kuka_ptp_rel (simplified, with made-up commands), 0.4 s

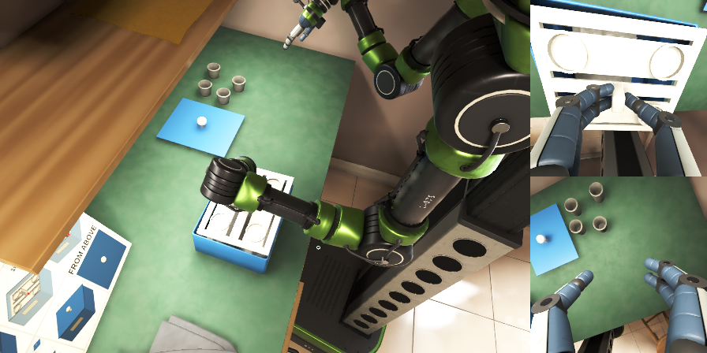R joints 33 10 108 51 -109 78, 535 -384 264, 39 -2 -92, -13 -99 -4, 71, tips 0 -45 146, 12 44 147, -12 43 147. L joints 14 -9 114 51 -106 102, 390 193 168, -6 -17 -98, 18 -97 15, 10, tips 0 13 144, 12 -15 147, -12 -15 146. Torso joints 760. Base. Camera 183 618 934, 21 -54 -81, -88 -47 9

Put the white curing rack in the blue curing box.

R: PTP_REL {A1 0.00, A2 -0.03, A3 0.06, A4 0.01, A5 -0.01, A6 0.02}
R: GRIP(71.6)
L: PTP_REL {A1 -0.37, A2 -0.76, A3 -1.94, A4 -2.04, A5 2.64, A6 -3.09}
L: GRIP(0.0)
